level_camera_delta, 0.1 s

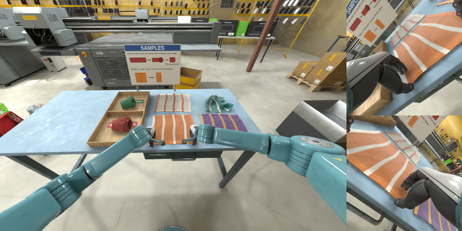R 112 543 398, 0 100 5, -2 -5 100, 39, tips 15 20 124, 21 74 126, 4 74 125. L -116 544 389, 0 100 5, 3 5 -100, 41, tips 15 -19 124, 21 -75 125, 4 -75 125. Base. Head 0 42. Camera 1384, 0 67 74, 100 0 0

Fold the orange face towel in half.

R500504500500500500501t500500500i500500500m500501500 L500503501500500500501t500500500i500500500m500500500 B500500500 E501499
